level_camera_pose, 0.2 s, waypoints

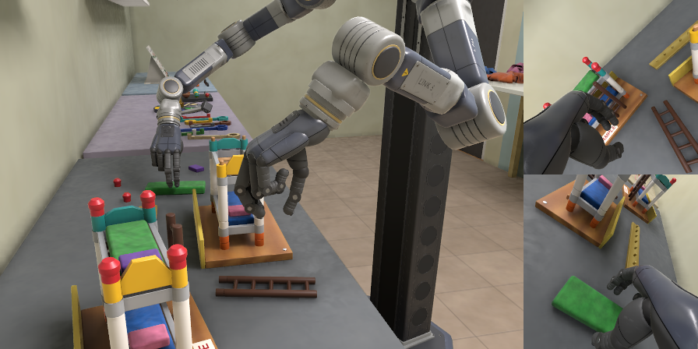R -232 384 1140, 0 100 0, 6 0 -100, 68, tips 15 5 124, 24 88 125, 6 88 126, -10 40 66, -21 39 59. L 15 240 584, 0 100 0, 100 0 7, 25, tips 15 -27 124, 23 -67 126, 7 -67 125, -10 -40 66, -21 -39 59. Base. Camera 426, 0 32 95, 100 1 0
R442596535500600500506500400068t500500500i500500500m500500500r500500500l500500500 L504560396500600500600500507025t500500500i500500500m500500500r500500500l500500500 B500500500

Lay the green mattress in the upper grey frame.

R442600535500600500507500400068l500500499 L504560396500600500600500506025t500501500i501499500
